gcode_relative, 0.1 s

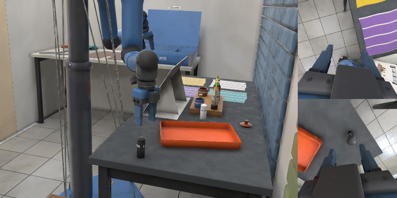R 19 -543 152, 0 0 -100, -93 -38 0, 57. L 438 423 275, 31 15 -94, 43 -90 0, 68. Base. Camera -419 -1552 568, 39 87 -29, 92 -40 4

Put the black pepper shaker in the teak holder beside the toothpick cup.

T1 G91 G1 X-2.4 Y-1.0 Z-14.6 A0.0 B0.0 C0.0 S57.0
